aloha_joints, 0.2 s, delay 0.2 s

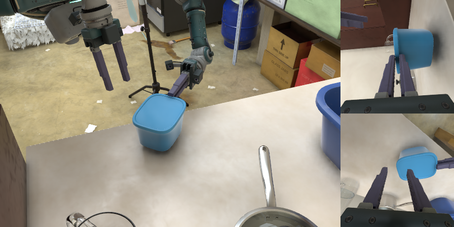R joints 93 3 -86 92 -101 88 -113, 344 56 209, 25 10 -96, -37 93 0, 42. L joints -3 62 -45 81 15 55 119, 325 209 102, 64 -77 0, 0 0 -100, 9. Torso joints 533. Camera 1012 -114 667, -70 32 -64, 43 90 -1
[-0.044, 1.082, -0.777, 1.416, 0.262, 0.955, 2.076, 0.11, 1.624, 0.059, -1.503, 1.614, -1.761, 1.534, -1.967, 0.52, 0.533]

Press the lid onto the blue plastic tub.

[-0.375, 1.073, -0.549, 1.576, 0.590, 0.848, 1.747, 0.00, 1.607, 0.067, -1.487, 1.631, -1.777, 1.559, -1.965, 0.63, 0.536]
